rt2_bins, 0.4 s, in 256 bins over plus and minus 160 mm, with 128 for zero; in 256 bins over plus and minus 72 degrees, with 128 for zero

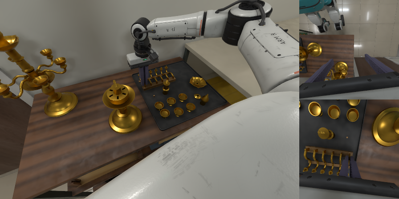R 540 -259 40, 1 0 -100, 15 99 0, 7. L 450 260 324, 0 0 -100, 0 100 0, 128. Base. Head -32 52. Camera 134 -40 476, 53 -33 -78, -53 -85 0

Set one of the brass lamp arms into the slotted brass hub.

0 128 128 156 128 128 128 255 128 128 128 128 128 128 0 128 128 128 128 128
